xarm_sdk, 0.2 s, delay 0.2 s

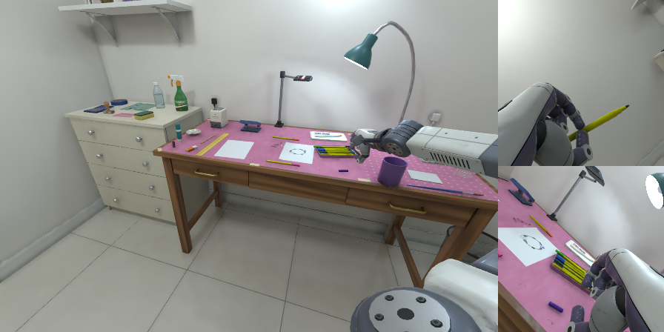R 368 -793 118, 34 -30 -89, 67 -59 45, 15, tips 16 25 106, 18 66 106, 6 43 74, -10 40 65, -21 39 59. L 556 239 151, 76 8 -65, -64 -6 -76, 0, tips 18 -36 107, 19 -53 109, 6 -45 63, -10 -43 56, -22 -41 51. Base. Head -43 29. Camera 117 -62 442, 64 -60 -48, -68 -73 0
right.set_servo_cartesian([367.6, -793.3, 117.8, 153.2, 0.0, 48.9])
right.set_gripper_position(130)
right.move_thumb(16.4, 24.7, 106.1)
right.move_index(17.6, 65.6, 106.4)
right.move_middle(6.1, 43.3, 73.5)
right.move_ring(-9.7, 40.2, 65.3)
right.move_little(-21.2, 39.2, 58.7)
left.set_servo_cartesian([556.4, 239.2, 151.3, -130.2, 0.3, -84.3])
left.set_gripper_position(0)
left.move_thumb(17.9, -35.9, 106.8)
left.move_index(19.0, -52.6, 108.6)
left.move_middle(6.4, -45.5, 62.8)
left.move_ring(-10.1, -43.2, 55.8)
left.move_little(-21.7, -41.5, 50.6)
base.move(0.0, 0.0, 0.0)
head.move(-42.8, 28.7)

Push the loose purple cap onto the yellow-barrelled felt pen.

right.set_servo_cartesian([382.1, -819.8, 95.6, 158.7, 0.1, 48.9])
right.set_gripper_position(118)
right.move_thumb(17.0, 25.9, 107.1)
right.move_index(17.3, 67.9, 107.2)
right.move_middle(6.5, 43.5, 74.5)
right.move_ring(-9.7, 40.2, 66.4)
right.move_little(-21.2, 39.2, 59.8)
left.set_servo_cartesian([556.4, 239.1, 151.3, -130.2, 0.3, -84.3])
left.move_thumb(19.0, -56.9, 94.6)
left.move_index(25.0, -29.7, 85.6)
left.move_middle(6.3, -45.0, 63.2)
left.move_ring(-10.2, -43.5, 55.6)
left.move_little(-22.0, -41.5, 51.4)
base.move(-0.1, 0.1, 0.0)
head.move(-42.7, 28.7)
